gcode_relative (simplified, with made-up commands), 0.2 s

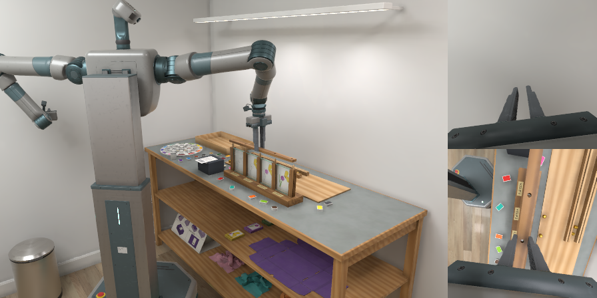R 185 -614 218, -1 -3 -100, 69 -72 1, 28. L 361 651 361, 87 50 4, 50 -87 -1, 22. Base. Camera -1623 -722 774, 94 15 -30, 15 -99 -2

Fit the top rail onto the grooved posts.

T1 G91 G1 X-1.1 Y-1.9 Z-3.9 A0.7 B-0.6 C0.0 S0.0
